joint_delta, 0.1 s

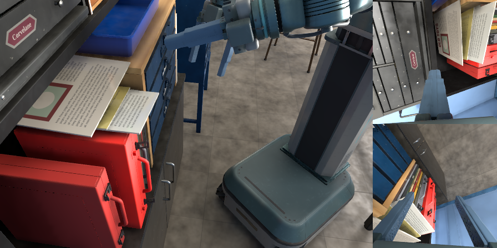R joints -11 8 8 0 -71 0, 537 -79 1032, 32 6 -95, -18 98 0, 80. L joints -1 28 55 61 -47 20, 693 4 1173, 67 -66 -35, -25 25 -94, 0. Torso joints 768. Camera 955 387 1418, -44 -58 -69, -80 60 1

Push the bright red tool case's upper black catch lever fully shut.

R500500500500498501500 L499500500496500503500 T472
